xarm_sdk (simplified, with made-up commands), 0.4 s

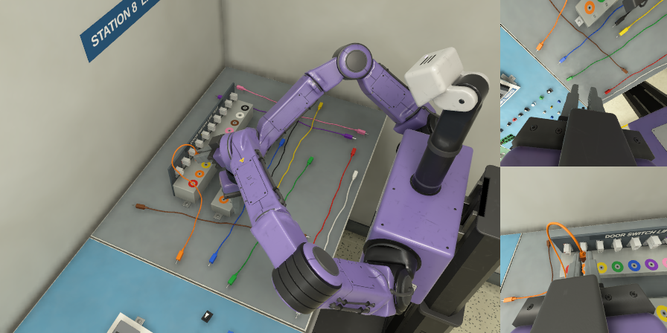R 657 -7 145, 81 5 -58, 8 -100 3, 11. L 439 160 232, 0 0 -100, -76 -64 0, 21. Base. Camera 149 740 1149, 27 -59 -76, -91 -42 0
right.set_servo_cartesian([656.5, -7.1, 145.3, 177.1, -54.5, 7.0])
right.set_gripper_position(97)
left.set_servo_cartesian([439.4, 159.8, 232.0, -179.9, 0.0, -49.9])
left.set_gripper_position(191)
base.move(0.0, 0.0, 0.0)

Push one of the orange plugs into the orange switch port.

right.set_servo_cartesian([656.3, -2.3, 130.4, 180.0, -56.0, 0.1])
right.set_gripper_position(0)
left.set_servo_cartesian([439.4, 159.2, 232.1, -179.9, 0.0, -49.9])
base.move(-0.1, 0.0, 0.0)
